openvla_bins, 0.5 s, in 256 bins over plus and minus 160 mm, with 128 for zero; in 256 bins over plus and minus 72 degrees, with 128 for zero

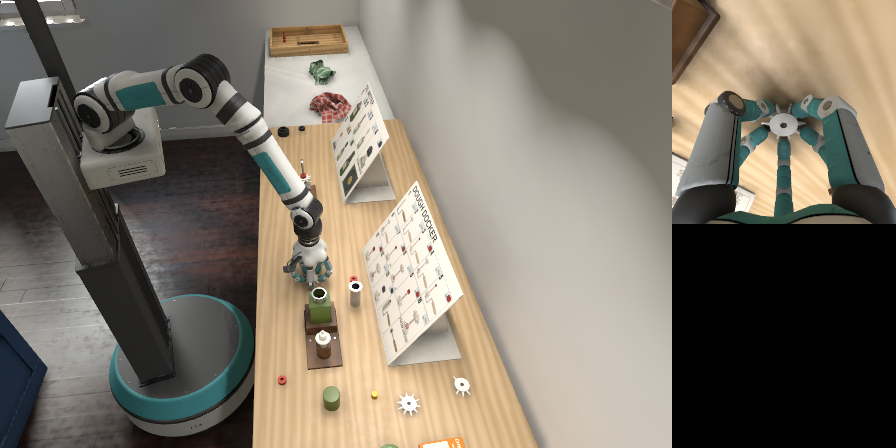R -73 155 1383, 1 74 67, -2 -67 74, 45, tips 0 -32 145, 28 -9 145, 17 24 145, -18 24 145, -28 -9 145. Base. Camera 1059, -2 -74 -67

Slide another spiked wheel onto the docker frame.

129 130 129 128 128 128 28 128 136 129 127 129 130 127 127 130 131 124 130 129 128 130 128 128 128
